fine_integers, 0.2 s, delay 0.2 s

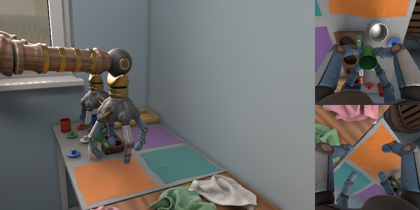R 602 -79 939, 0 0 -100, -14 99 0, 110, tips 0 -65 179, 65 0 178, 0 65 178, -64 0 179. L 572 249 879, -1 0 -100, -60 -80 0, 47, tips 0 33 178, 33 0 177, 0 -33 178, -33 0 178. Base. Camera 447 -871 1341, 32 90 -30, 95 -33 3
60216,-7950,93875,-2278,31311,25,10965,0,-6464,17901,6461,2,17844,2,6460,17844,-6444,3,17891,57182,24905,87897,29813,-9900,-89,4668,0,3297,17787,3296,24,17740,-4,-3332,17779,-3348,22,17798,0,0,0

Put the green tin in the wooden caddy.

60205,-7951,93873,-2278,31311,27,11004,0,-6439,17860,6501,2,17849,2,6501,17849,-6431,2,17848,61462,24300,87935,29811,-9910,-77,3189,0,2712,17531,2503,15,17396,-3,-2359,17340,-2434,-60,17459,1,0,0
